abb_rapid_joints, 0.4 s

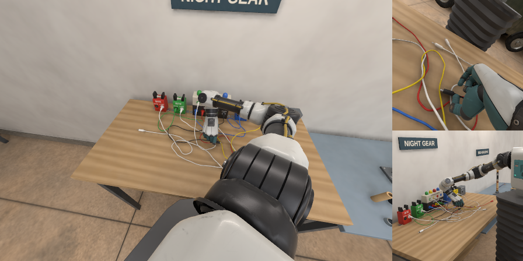R joints -7 69 95 100 -106 -107, 239 -482 30, -15 -8 -99, -47 88 0, 11, tips 17 29 106, 17 66 108, 6 43 74, -10 40 66, -22 39 59. Torso joints 378. Base. Head -51 49. Camera 48 -67 627, 40 -51 -76, -78 -62 1
MoveAbsJ [-7.2,69.3,95.0,99.7,-105.6,-107.1], vmax, fine, tool0;
g_MoveTo 10.9;
Set_thumb [17.5,28.8,106.3];
Set_index [17.3,66.0,108.2];
Set_middle [6.4,43.3,73.8];
Set_ring [-10.0,40.3,66.1];
Set_little [-21.7,38.7,59.4];
Set_torso [378.4];
Set_base [0.0,0.0,0.0];
Set_head [-51.4,48.6];

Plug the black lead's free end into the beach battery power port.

MoveAbsJ [-9.2,66.8,94.6,94.8,-103.6,-108.6], vmax, fine, tool0;
g_MoveTo 11.0;
Set_thumb [17.5,28.7,106.3];
Set_index [17.1,65.8,108.2];
Set_middle [6.4,43.4,74.0];
Set_ring [-10.0,40.4,66.0];
Set_little [-21.0,38.7,58.6];
Set_base [0.0,-0.1,0.0];
